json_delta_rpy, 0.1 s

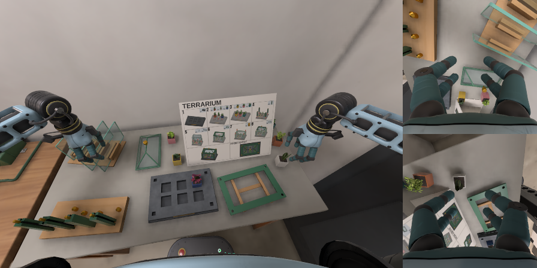R 419 -380 157, -1 1 -100, -99 17 1, 52, tips 19 -34 131, 19 34 131, -19 34 131, -19 -34 131. L 444 378 170, 0 0 -100, 96 28 0, 46, tips 19 31 132, 19 -31 131, -19 -30 131, -19 30 131. Base. Head -3 51. Camera 129 -4 637, 63 -3 -77, -5 -100 0

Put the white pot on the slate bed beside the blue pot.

{"right": {"position": {"x": 4.6, "y": -0.1, "z": -5.8}, "rotation": {"roll": -0.3, "pitch": -0.1, "yaw": 0.6}, "grip": 0.47}}
